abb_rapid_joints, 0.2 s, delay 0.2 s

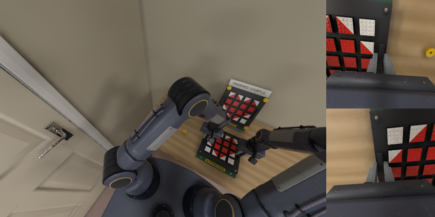R joints 2 32 -21 117 -18 27 4, 380 -319 857, 0 0 -100, 15 99 0, 15. L joints -48 64 -10 86 -8 44 39, 410 -120 859, 0 0 -100, 15 99 0, 14. Torso joints 541. Base. Camera 41 25 1546, 56 22 -80, 37 -93 0
T_ROB_R: MoveAbsJ [2.2,31.7,-21.1,117.2,-17.6,27.2,4.4], vmax, fine, tool0;
T_ROB_R: g_MoveTo 14.9;
T_ROB_L: MoveAbsJ [-47.5,64.0,-10.4,86.4,-7.8,43.9,39.3], vmax, fine, tool0;
T_ROB_L: g_MoveTo 14.3;
Set_torso [540.7];
Set_base [0.0,0.0,0.0];

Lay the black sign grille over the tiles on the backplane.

T_ROB_R: MoveAbsJ [1.9,31.9,-21.2,117.3,-17.6,26.9,4.7], vmax, fine, tool0;
T_ROB_L: MoveAbsJ [-47.4,63.8,-10.5,86.9,-7.9,43.3,39.2], vmax, fine, tool0;
T_ROB_L: g_MoveTo 14.7;
